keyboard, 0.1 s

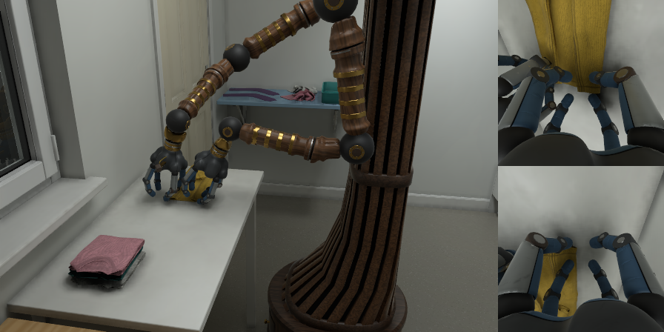R -322 694 1445, -27 96 4, -53 -18 83, 52, tips 0 -36 179, 36 0 179, 0 36 178, -35 0 178. L -194 690 1419, -46 88 9, 75 33 57, 51, tips 0 35 179, 36 0 179, 0 -36 179, -36 0 178. Base. Camera 1521, 0 38 92, 100 1 0

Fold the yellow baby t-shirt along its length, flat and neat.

R> d1 x4 thumb 0 2 -1 index -2 0 -1 middle 0 -2 -1 ring 3 0 -1 L> x4 thumb 0 -4 -1 index -4 0 -1 middle 0 4 -1 ring 3 0 -1
